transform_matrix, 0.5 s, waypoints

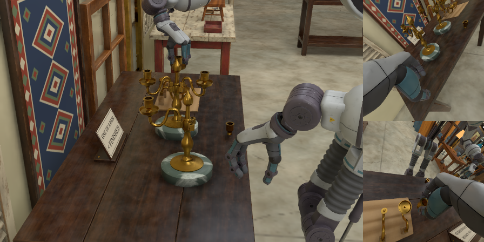R 610 -264 197, 4 0 -100, -84 55 -4, 18, tips 21 36 153, 29 76 155, 5 71 154. L 312 408 136, -1 0 -100, -88 47 1, 50, tips 21 -23 153, 30 -93 154, 6 -93 154. Camera 371 1400 741, 12 -90 -43, -99 -14 1
right matrix: -0.546 -0.837 0.043 0.610 -0.838 0.546 -0.002 -0.264 -0.022 -0.037 -0.999 0.197; gripper: 0.018; thumb: 0.021 0.036 0.153; index: 0.029 0.076 0.155; middle: 0.005 0.071 0.154
left matrix: -0.470 -0.883 -0.015 0.312 -0.883 0.470 -0.003 0.408 0.010 0.011 -1.000 0.136; gripper: 0.050; thumb: 0.021 -0.023 0.153; index: 0.030 -0.093 0.154; middle: 0.006 -0.093 0.154

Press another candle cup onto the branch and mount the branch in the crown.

right matrix: -0.546 -0.837 0.032 0.589 -0.838 0.546 -0.016 -0.290 -0.004 -0.036 -0.999 0.133; gripper: 0.003; thumb: 0.024 0.056 0.148; index: 0.029 0.061 0.150; middle: 0.006 0.067 0.152
left matrix: -0.471 -0.882 -0.014 0.312 -0.882 0.471 -0.003 0.407 0.009 0.012 -1.000 0.136; index: 0.030 -0.092 0.154; middle: 0.006 -0.094 0.155
